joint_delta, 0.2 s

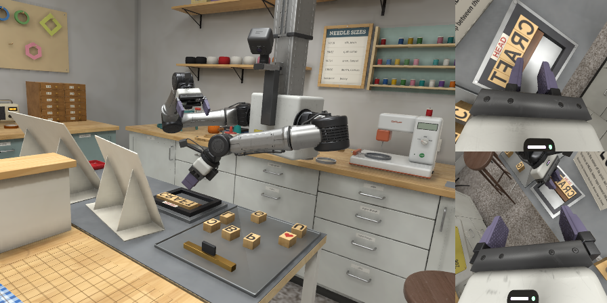R joints 78 32 -48 113 -83 76 2, 471 -36 307, 11 77 -63, 98 -20 -8, 94. L joints 97 44 -106 103 -93 41 8, 586 137 87, 36 -49 -80, -79 -61 1, 29. Torso joints 271. Base. Camera 1122 1004 409, -61 -77 -20, -79 61 6

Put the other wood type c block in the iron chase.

R500500500499500500500500 L535481470503401599774524 B500500500
